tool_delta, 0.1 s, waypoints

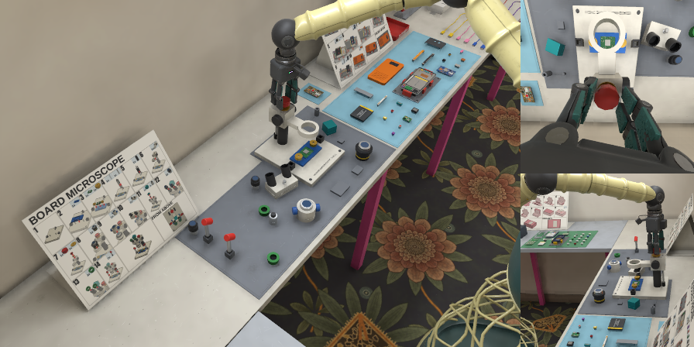R 76 998 1268, 0 100 0, -82 0 -57, 44. Camera 1204, 0 73 68, 100 0 0

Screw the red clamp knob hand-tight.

R500499501500500511499
